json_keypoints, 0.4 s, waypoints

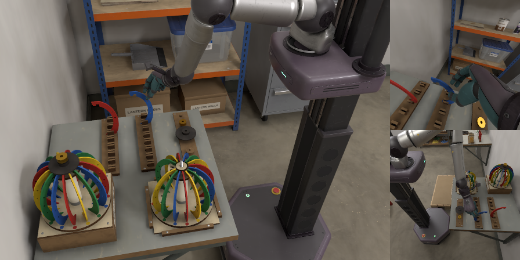R 543 -202 158, 50 -7 -87, -3 -100 6, 19, tips 15 30 124, 24 63 125, 7 64 125, -9 40 66, -21 40 59. Base. Camera 593 923 991, -15 -72 -67, -98 19 1
{"arm": {"points": [483.5, -194.1, 261.5, 543.6, -183.0, 156.4, 542.3, -221.6, 158.7], "thumb": [15.1, 29.9, 124.2], "index": [24.1, 63.4, 125.0], "middle": [6.6, 63.9, 124.9], "ring": [-9.4, 39.9, 65.5], "little": [-21.4, 39.6, 59.4]}, "base": [0.0, 0.0, 0.000]}

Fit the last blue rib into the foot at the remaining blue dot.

{"arm": {"points": [491.7, -194.4, 248.9, 551.7, -187.9, 144.1, 550.8, -217.4, 145.9], "thumb": [15.1, 34.9, 124.2], "index": [24.1, 59.4, 125.0], "middle": [6.6, 59.9, 124.9], "little": [-21.2, 39.6, 59.5]}}
